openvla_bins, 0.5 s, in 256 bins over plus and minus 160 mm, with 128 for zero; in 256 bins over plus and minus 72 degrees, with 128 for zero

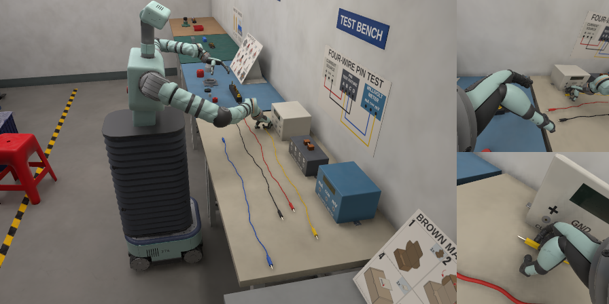R 187 -127 1907, -12 65 75, 99 1 15, 19, tips 14 19 91, 14 64 91, 5 37 63. L -46 -459 2004, 27 91 -31, -94 18 -28, 81, tips 13 10 103, 18 -89 104, 3 -90 105. Base. Camera 1709, -1 -85 -52

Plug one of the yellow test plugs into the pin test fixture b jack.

128 129 130 129 131 123 56 128 129 128 128 126 128 128 128 128 128 128 128 128 128 128 255 128 128 128 128 128 128 128 128 128 128 128 128
